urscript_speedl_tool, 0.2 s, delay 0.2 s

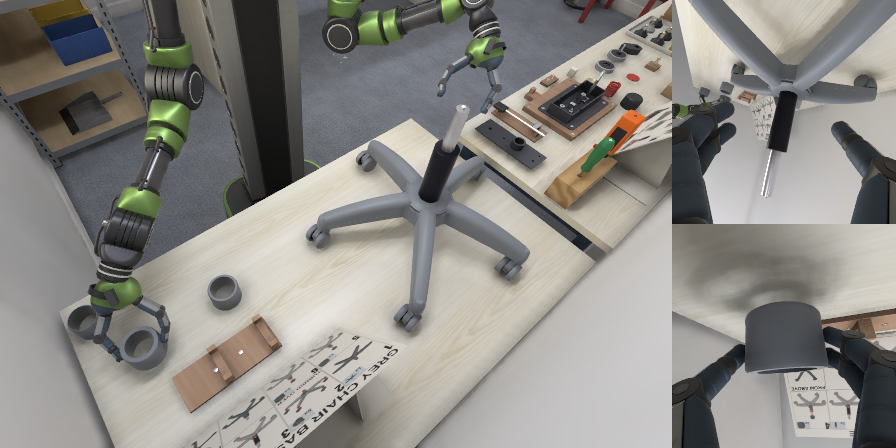R -365 794 233, 35 67 -65, 88 0 48, 70, tips 0 -43 145, 12 44 146, -12 44 147. L 339 579 776, -37 64 -68, 92 14 -37, 95, tips 0 57 146, 12 -56 147, -12 -55 147. Base. Camera 855, 4 83 56, 100 -4 0

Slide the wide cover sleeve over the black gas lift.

speedl(in_tool([-0.143, 0.218, -0.120, -0.12, 0.06, -0.29]), a=5) # right
rq_move(144) # right
set_thumb([0.000, 0.000, 0.000]) # right
set_index([0.000, 0.000, 0.000]) # right
set_middle([0.000, 0.000, 0.000]) # right
speedl(in_tool([0.000, 0.000, 0.000, 0.00, 0.00, 0.00]), a=5) # left
rq_move(61) # left
set_thumb([0.000, 0.000, 0.000]) # left
set_index([0.000, 0.000, 0.000]) # left
set_middle([0.000, 0.000, 0.000]) # left
set_base([0.000, 0.000, 0.00])
